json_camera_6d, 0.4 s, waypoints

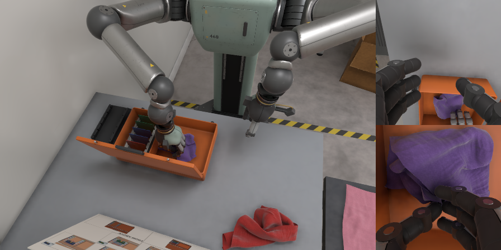R -53 92 961, 13 56 82, 99 1 -16, 0, tips 0 -5 142, 23 5 144, 0 12 146, -23 4 144. L 208 1 849, -8 51 86, -29 81 -51, 44, tips 0 31 145, 23 -30 146, 0 -30 146, -23 -29 146. Base. Camera 896, -9 -55 -83
{"right": {"position": [-0.053, 0.092, 0.961], "rotation": [0.102, -0.827, 0.553, 0.987, 0.013, -0.162], "gripper": 0.000, "thumb": [0.000, -0.005, 0.142], "index": [0.023, 0.005, 0.144], "middle": [0.000, 0.012, 0.146], "ring": [-0.023, 0.004, 0.144]}, "left": {"position": [0.208, 0.001, 0.849], "rotation": [0.953, 0.290, -0.088, -0.293, 0.811, -0.507], "gripper": 0.044, "thumb": [0.000, 0.031, 0.145], "index": [0.023, -0.030, 0.146], "middle": [0.000, -0.030, 0.146], "ring": [-0.023, -0.029, 0.146]}, "base": [0.000, 0.000, 0.000]}

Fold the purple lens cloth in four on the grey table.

{"right": {"position": [-0.044, 0.065, 0.935], "rotation": [0.020, -0.826, 0.563, 0.995, -0.039, -0.093], "gripper": 0.000, "thumb": [0.000, 0.000, 0.140], "index": [0.023, 0.003, 0.144], "middle": [0.000, 0.003, 0.144], "ring": [-0.023, 0.003, 0.144]}, "left": {"position": [0.208, 0.001, 0.849], "rotation": [0.953, 0.290, -0.087, -0.293, 0.811, -0.506], "gripper": 0.044, "thumb": [0.000, 0.032, 0.145], "index": [0.023, -0.030, 0.147], "middle": [0.000, -0.030, 0.146], "ring": [-0.023, -0.030, 0.147]}, "base": [0.000, 0.000, 0.000]}
